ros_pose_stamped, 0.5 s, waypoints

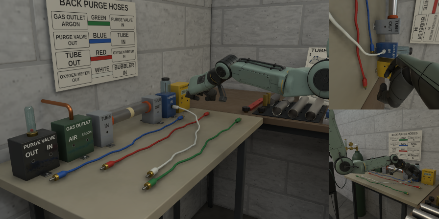R 690 -170 933, 30 -72 -62, 92 39 0, 10, tips 22 36 129, 23 77 130, 8 53 89, -13 48 80. Base. Camera -20 832 1207, 66 -71 -25, -73 -68 -1
pose: {position: {x: 0.6897, y: -0.1701, z: 0.9334}, orientation: {x: 0.498, y: 0.749, z: -0.241, w: 0.363}}
gripper: {position: 0.0098}
thumb: {thumb_x: 0.0220, thumb_y: 0.0361, thumb_z: 0.1290}
index: {index_x: 0.0234, index_y: 0.0774, index_z: 0.1305}
middle: {middle_x: 0.0082, middle_y: 0.0526, middle_z: 0.0890}
ring: {ring_x: -0.0134, ring_y: 0.0483, ring_z: 0.0800}
base: {forward: 0.0000, left: 0.0000, turn_left: 0.000}

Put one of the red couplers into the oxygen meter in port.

pose: {position: {x: 0.6809, y: -0.1837, z: 0.9283}, orientation: {x: 0.576, y: 0.691, z: -0.281, w: 0.335}}
gripper: {position: 0.0100}
thumb: {thumb_x: 0.0226, thumb_y: 0.0353, thumb_z: 0.1294}
index: {index_x: 0.0236, index_y: 0.0777, index_z: 0.1310}
middle: {middle_x: 0.0082, middle_y: 0.0527, middle_z: 0.0892}
ring: {ring_x: -0.0135, ring_y: 0.0483, ring_z: 0.0801}
